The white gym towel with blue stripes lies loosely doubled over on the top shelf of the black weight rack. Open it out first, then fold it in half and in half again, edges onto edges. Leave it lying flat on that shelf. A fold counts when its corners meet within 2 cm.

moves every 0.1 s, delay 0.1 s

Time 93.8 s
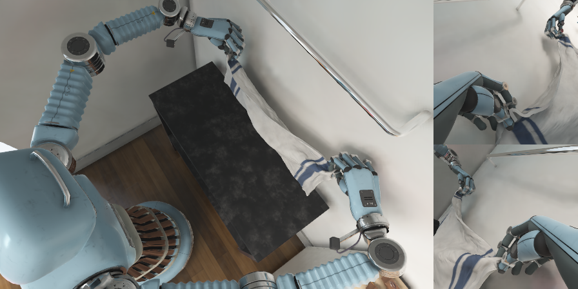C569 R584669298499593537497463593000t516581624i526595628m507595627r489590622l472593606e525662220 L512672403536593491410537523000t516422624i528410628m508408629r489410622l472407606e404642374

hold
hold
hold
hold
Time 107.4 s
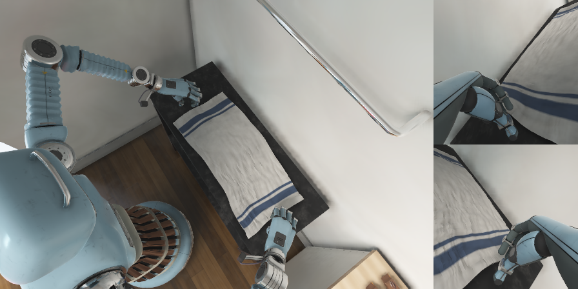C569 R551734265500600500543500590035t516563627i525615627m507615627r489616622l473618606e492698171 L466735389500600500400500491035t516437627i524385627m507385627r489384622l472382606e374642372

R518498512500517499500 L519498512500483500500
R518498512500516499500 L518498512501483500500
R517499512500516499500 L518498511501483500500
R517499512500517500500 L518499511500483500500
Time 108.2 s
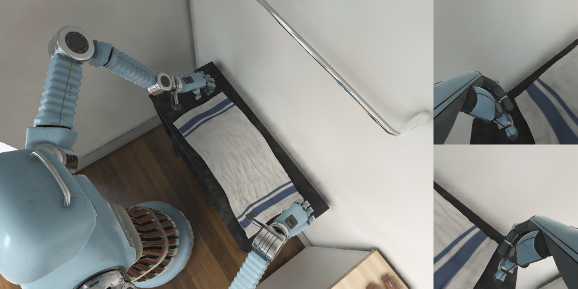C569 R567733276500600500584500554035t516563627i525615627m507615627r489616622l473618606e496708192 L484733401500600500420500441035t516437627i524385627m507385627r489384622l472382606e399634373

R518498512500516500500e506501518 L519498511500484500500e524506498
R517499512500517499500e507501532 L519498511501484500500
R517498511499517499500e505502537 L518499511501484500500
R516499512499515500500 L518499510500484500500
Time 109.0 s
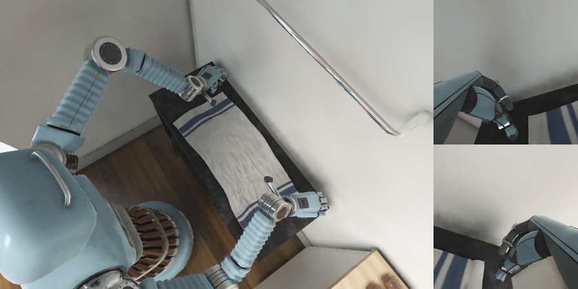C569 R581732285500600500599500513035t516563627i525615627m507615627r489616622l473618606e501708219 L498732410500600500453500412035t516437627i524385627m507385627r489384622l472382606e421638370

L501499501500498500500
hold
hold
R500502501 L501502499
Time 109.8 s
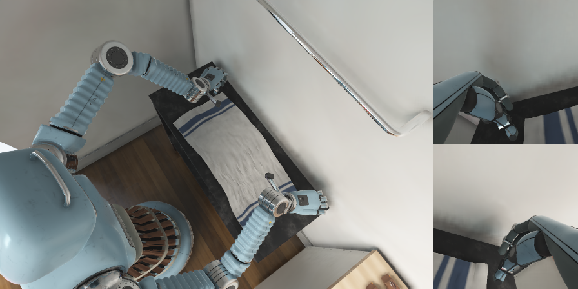C569 R582734287500600500599500511035t516563627i525615627m507615627r489616622l473618606e501708222 L500734410500600500455500410035t516437627i524385627m507385627r489384622l472382606e425640368

R501516506 L509516498501501499500
R501516505 L507516498
R501516504 L504516498
R500514501 L502514499e508509496
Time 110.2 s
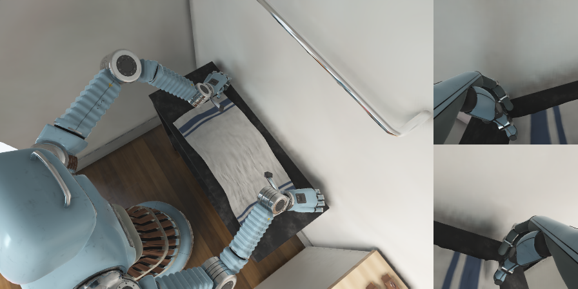C569 R582742290500600500599500511035t516563627i525615627m507615627r489616622l473618606e500709224 L504742409500600500455500411035t516437627i524385627m507385627r489384622l472382606e429647367

R499512499 L501511500e506507497
R500508500 L500507499
R500505500 L499505500
hold
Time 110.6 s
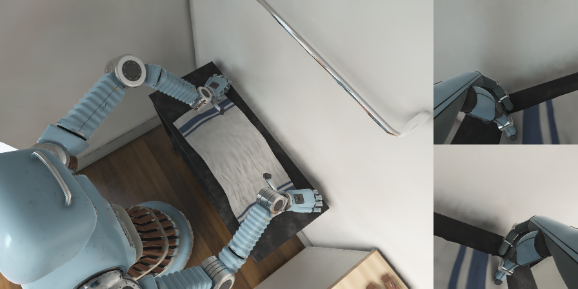C569 R583747290500600500599500511035t516563627i525615627m507615627r489616622l473618606e499710225 L505747409500600500455501411035t516437627i524385627m507385627r489384622l472382606e431650366

hold
hold
R499501500t500505499i500495500m500495500r500495500l500496500 Lt500495499i500505500m500505500r500505500l500505500
R499501501 L501501499
Ri500495500m500495500r500495500l500495500 Li500505500m500505500r500505500
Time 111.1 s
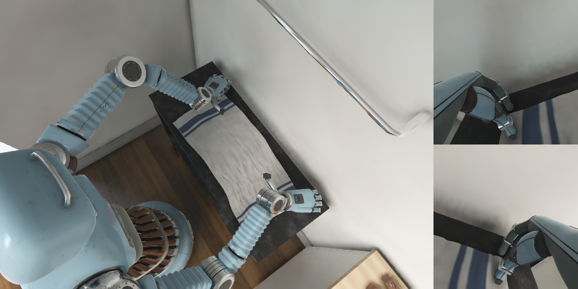C569 R582747290500600500599500511031t516565627i525612627m507612627r489613622l473616606e499710225 L505747409500600500455501411031t516435627i524387627m507387627r489387622l472384606e431651366

R499500501t500504501i500495500m500495500r500495500l500495500 L501500499t500496502i500505500m500505500r500505500l500505500
R499500501t500504500i500495500m500495500r500495500l500495500 L501500498t500496500i500505500m500505500r500505500l500505500
Rt500504500i500495500m500495500r500495500l500495500 Lt500495500i500505500m500505500r500505500l500505500
R500501501t500504499i500495500m500495500r500495500l500495500 Li500505500m500505500r500505500l500505500
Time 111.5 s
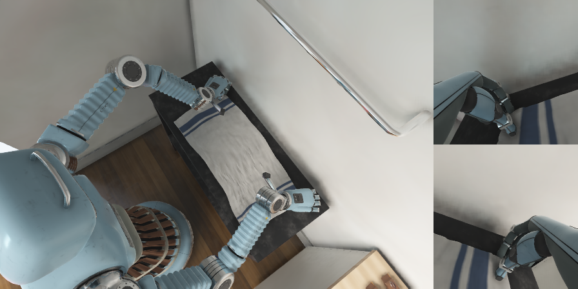C569 R582747290500600500599500511019t516570627i525606627m507606627r489607622l473610606e499710225 L505747408500600500455501411019t516429627i524394627m507394627r489393623l472390606e432651366

Rt500503500i500495500m500495500r500495500l500495500 L501501499i500505500m500505500r500505500l500505500
R499500501i500495500m500495500r500495500l500495500 Li500505500m500505500r500505500l500505500
R499500502i500495500m500495500r500495500l500495500 L501501499i500505500m500505500r500505500l500505500
Rt500500499i500495500m500495500r500495500l500495500 L501501499t500493499i500505500m500505500r500505500l500505500
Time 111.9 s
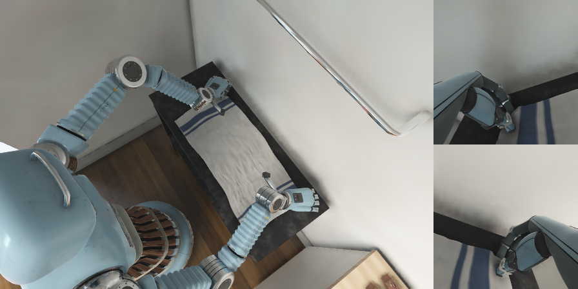C569 R582747291500600500599500511009t516575627i525600627m507600627r489601622l472604606e499710225 L505747408500600500455501411010t516426627i524400627m507400627r489399623l472396606e432651366

R499501501t500504500i500495500m500495500r500495500l500495500 L501501498t500494500i500505500m500505500r500505500l500505500
R499501501t500505500i500495500m500495500r500495500l500495500 Li500505500m500505500r500505500l500505500
Ri500495500m500495500r500495500l500495500 L501501499t501501500i500505500m500505500r500505500l500505500
Rt501494501i500494500m500494500r500495500l500495500 Lt501498500i500505500m500506500r500505500l500506500
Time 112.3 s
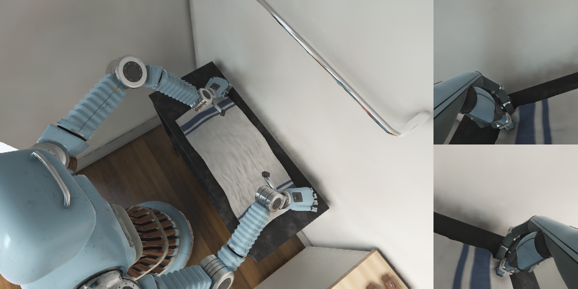C569 R581747291500600500599500511003t515576627i525596628m507596627r489596622l472598606e498710226 L506747407500600500455501411002t515422627i525404628m507404628r489404623l472402606e432651366

Rt501504499i499497499m499498499r500496500 Li500506499m500506499r500504500
Rt502516494i498493497m499496498 Lt501493498i499503499m499502499
Rt502525490i497490495m499494497 Lt502484495i498507497m499505498
R500501500t503525489i497487495 Lt502477490i497511495m499507496
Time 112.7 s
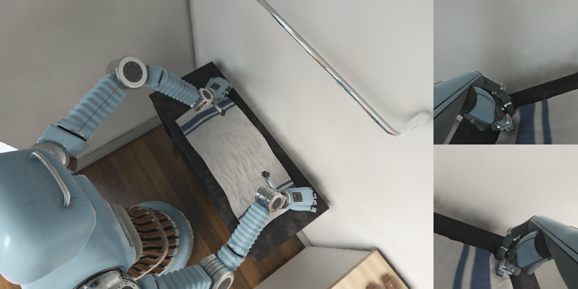C569 R581747292500600500599500511000t516577627i525594627m506594627r489590622l472593607e498710226 L506747407501600500455501411000t516423627i525407628m507407628r489410622l472407607e432651365

Lt503476490i497513495m499508497
Lt503475489i496516494m499511496
hold
hold
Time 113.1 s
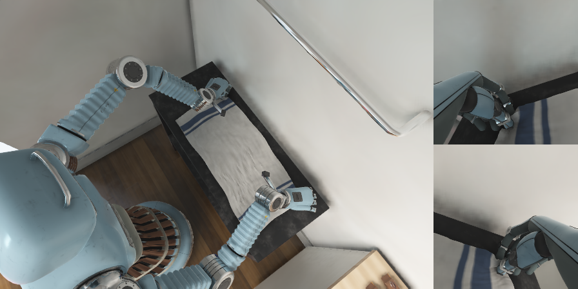C569 R581747292500600500599500511000t516578627i526594627m506594627r489590622l472593607e498710226 L506747407500600500455501411000t515420626i523406628m506407628r489410622l472408607e432651365

hold
R499498499 L499497500m500510497
R498494498 L498493499
R497488497500499500500 L496487498500501500500
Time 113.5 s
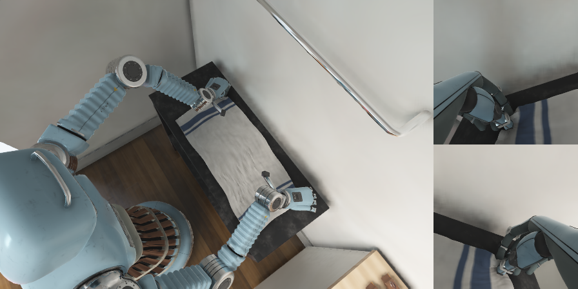C569 R581746292500600500599500511000t516578627i526594627m506594627r489590622l472593607e498710226 L506746407500600500455500411000t514420626i522406628m506407628r489410622l472408607e432651366

R496482497500498500500 L495483497500502500500
R496482497500498501500 L496483497500502500500
R496486498500498501500 L497486497499502501500
R498490499 L498490498
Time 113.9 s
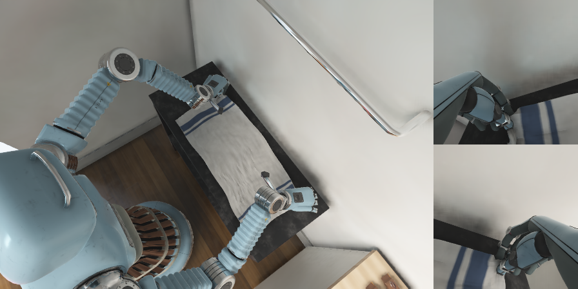C569 R579739290500600500599500513000t516578627i526594627m506594627r489590622l472593607e499710224 L504740406500600500452500412000t514420626i522406628m506407628r489410622l472408607e428645367

R499494499500499500500 L498494499
R499497499
L500499500
Le501498499
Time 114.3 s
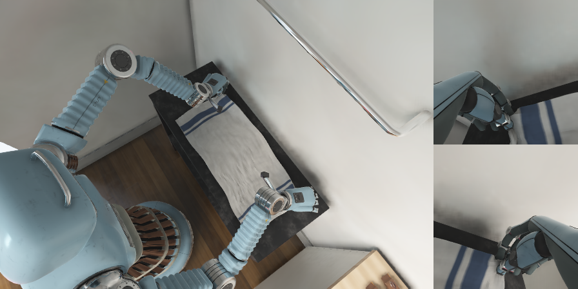C569 R579737290500600500599500514000t516578627i526594627m506594627r489590622l472593607e500710223 L503737406500600500452499412000t514420626i522406628m506407628r489410622l472408607e427643368

hold
hold
hold
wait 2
R498495499500498500500 L497495498500503500500
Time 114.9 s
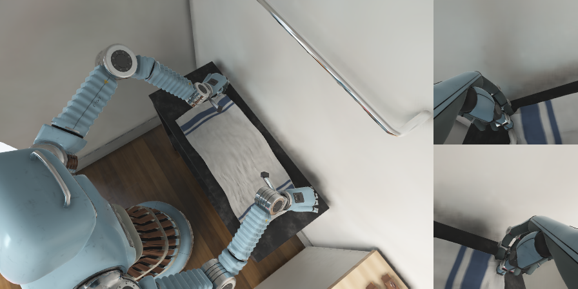C569 R579737290500600500599500514000t516578627i526594627m506594627r489590622l472593607e500709223 L503737406500600500452499412000t514420626i522406628m506407628r489410622l472408607e427643368

R495489497499495500500 L494489496500505500500
R490480494500491500500 L490480494501508500500
R486475491500488500500e504497475 L485475491500512500500e472477507
R482478489500485500500e502497470 L481477489500515500500e466478507
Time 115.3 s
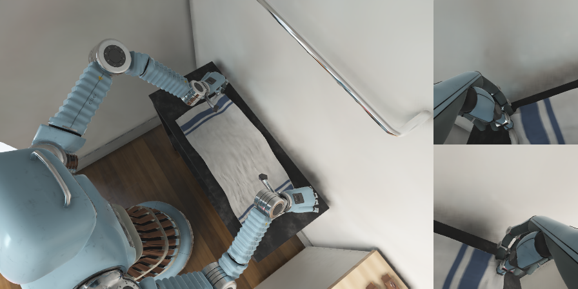C569 R577733289500600500598500522000t516578627i526594627m506594627r489590622l472593607e500709219 L501733404500600500445500416000t514420626i522406628m506407628r489410622l472408607e422639369

R479484487500484500500e498498468 L478484487500516500500e463484507
R477490486500484500500 L477490487500516500500e462491506
R477494486500483501500 L476495486499517500500e464493504
R476497486500483501500 L476498485499517500500
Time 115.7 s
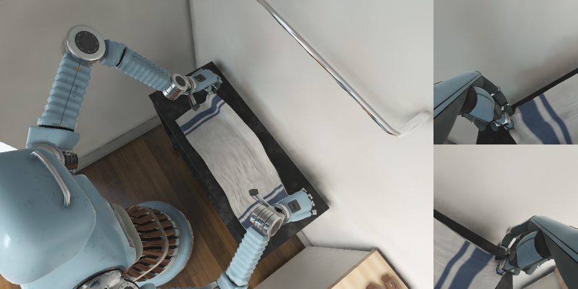C569 R568725283501600500590499543000t516578627i526594627m506594627r489590622l472593607e500708205 L493725399500600501427501431000t514420626i522406628m506407628r489410622l472408607e406631372

R476499486500483501500 L476499485499516500500
R476500485500483501500 L475500485500516500500
R476502485500484501500 L474502486500517500500
R475504485500484500500 L474504485499517500500
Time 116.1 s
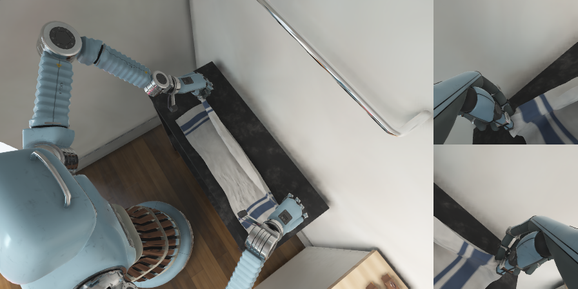C569 R558725277500600499576500565000t516578627i526594627m506594627r489590622l472593607e496707191 L482724392500600501413501451000t514420626i521406628m506407628r489410622l472408607e391630372

R474506485500483500500 L474507485499516500500
R475511484500484501500 L475511485500515500500
R476515485500485501500 L476515485500515500500
R480516487500488501500 L479517488499512500500
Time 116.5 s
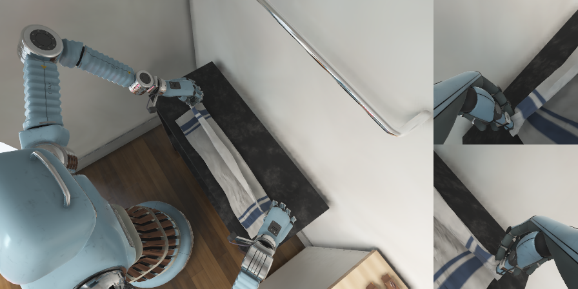C569 R547728270501600499559500581000t517578627i526594627m506594627r489590622l472593607e490704178 L471727385501600501403501474000t514420626i521406628m506407628r489410622l472408607e378633371

R484514490500491501500 L483515491499509501500
R490511493500494501500 L489510494500506501500
R494507496500497500500 L494506496500503500500
R497503498500498500500 L496503498
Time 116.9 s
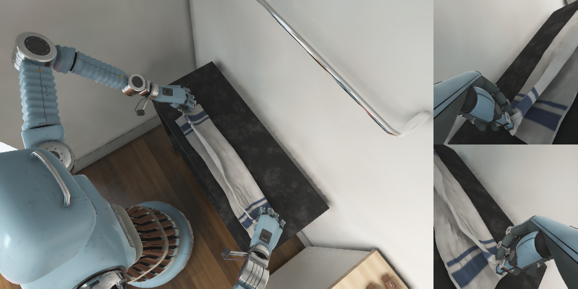C569 R540733266500600499547500588000t517578627i526594627m506594627r489590622l472593607e485703170 L464733381500600500401500488000t514420626i521406628m506407628r489410622l472408607e371638370

hold
hold
hold
hold
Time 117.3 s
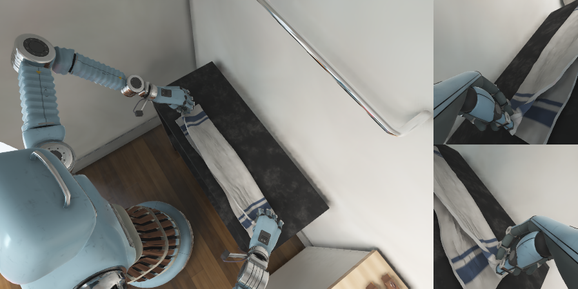C569 R539734265500600500545500589000t517578627i526594627m506594627r489590622l472593607e485702169 L463734380500600500401500490000t514420626i521406628m506407628r489410622l472408607e370639370

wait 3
L500500500
hold
R499501499 L500501500
R498503498 L499502499
R497506496 L497506497
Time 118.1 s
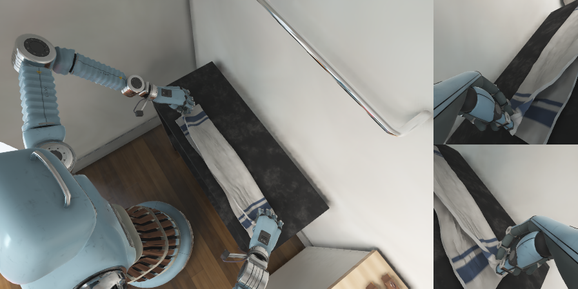C569 R539735265500600499545500589000t517578627i526594627m506594627r489590622l472593607e485702169 L463735380500600500401500490000t514420626i521406628m506407628r489410622l472408607e370640370

R496510493 L495510496
R494512492 L493512495
R494513492 L493513494
R494513492 L494512494
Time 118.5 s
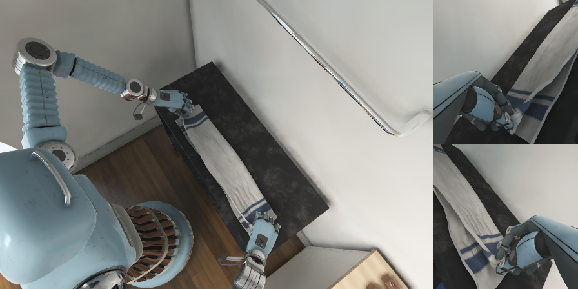C569 R537739262500600499545500589000t517578627i526594627m506594627r489590622l472593607e481703167 L461739378500600500401500490000t514420626i521406628m506407628r489410622l472408607e369643370

R495511493500501501500 L495510496
R496508495 L496508497
R497505496500500500500 L497505498
R499503498 L499502499
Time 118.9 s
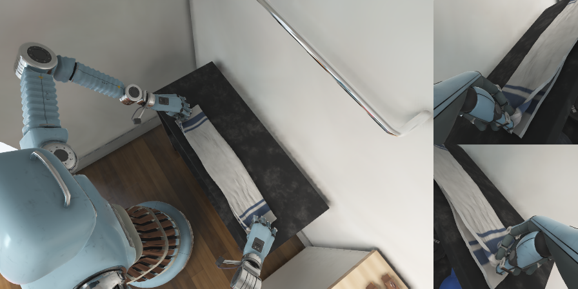C569 R535744260499600500546501589000t517578627i526594627m506594627r489590622l472593607e477704165 L459744376500600500401500490000t514420626i521406628m506407628r489410622l472408607e367647370

R500501499
L500500500
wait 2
Rt501520491i497489496m500494498r500501500l500501500 Lt504479491i500515495m500508497r500498500l500498500
Rt500508497i498500499m500503500r500510501l499509501 Lt503491497i503503498m501498499r499490501l499490501
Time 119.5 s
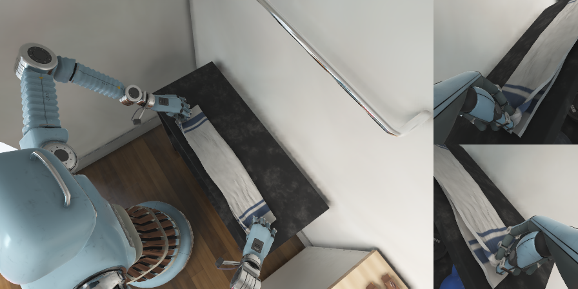C569 R535744259500600500545500589000t517578627i526594627m506594627r489590622l472593607e476704165 L459744376500600500401500490000t514420626i521406628m506407628r489410622l472408607e367648370

Rt500493500i499513500m500514500r500519501l500515501 Lt502508501i503488500m501487500r500481500l499483501
Rt500487500i500518500m500514500l500519500 Lt501515500i501481499m500483499r500484500l500481500
Rt500485500i499517500m500517500r500512500l501515499 Lt501516500i500481499m499483499r500488500l501486499
Rt499487501m500510500r500508499 Lt500509500i500489499r500492499l501491498
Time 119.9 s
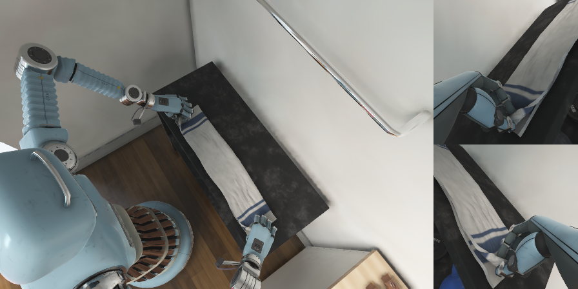C569 R535744259500600500545500589020t517572626i525608627m507607627r489608623l472610607e477704165 L459744376500600500401500490019t516428626i525392628m507393628r489392623l471389607e367648370

Rt500496500i499503500m500505500 Lt500503501i500497500m500496500l501496499
Rt500501501i500499500 Lt500501500i500501500
Lt500500499r500499500
Rt500502497 Li500501500
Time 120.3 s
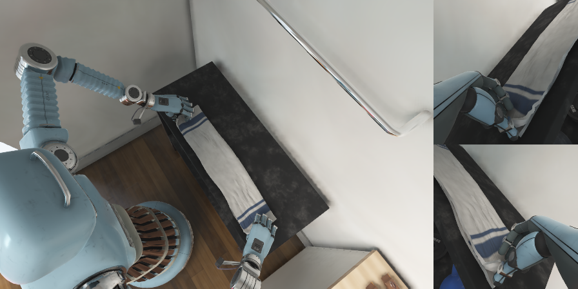C569 R535744259500600500545501589035t516562629i524614627m507614627r489614622l472616607e477704165 L459744376500600500401500490034t516436629i525386627m506386627r489386622l472383606e367648370

Rt500500499 Lt500499499
hold
hold
hold
hold
Lt500501500
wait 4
R497500497 L496500498
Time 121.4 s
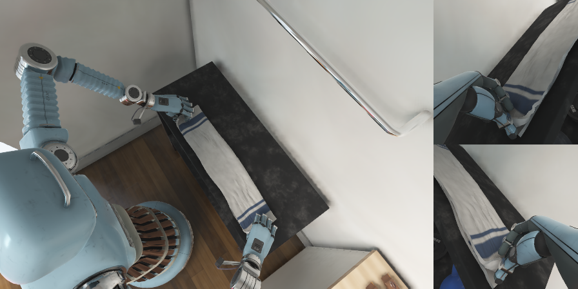C569 R535744259500600500545501589032t516565627i525613627m507614627r489614622l472616607e477704165 L459744376500600500401500490032t516435627i525387627m507386627r489386622l473383606e367648370

R492500493 L490500496
R486499486 L482500493
R482499481 L476500490
R480498479501500500500 L472498489
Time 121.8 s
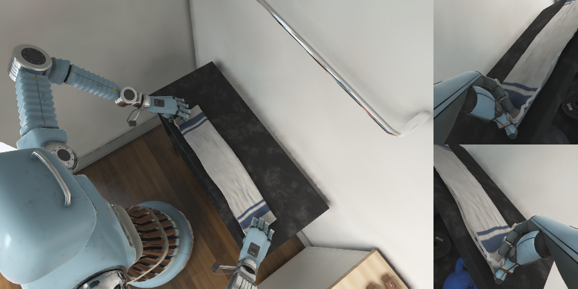C569 R531744255500600500545500589032t516565627i525613627m507614627r489614622l472616607e473702162 L453744374500600500401500490032t516435627i525387627m507386627r489386622l473383606e363647368

R481494480 L474494490
R489484487 L484485495
R500474496 L496475501499500500500
R508471502e514492500 L505472506
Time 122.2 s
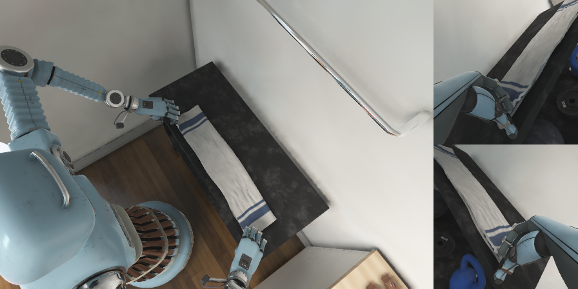C569 R525739248500600501545499589032t516565627i525613627m507614627r489614622l472616607e465697154 L444739371500600500401500490032t516435627i525387627m507386627r489386622l473383606e354643363

R511473505e518494503 L508474508
R512482506 L510482509
R511491506 L510491508
R511495506 L511494508
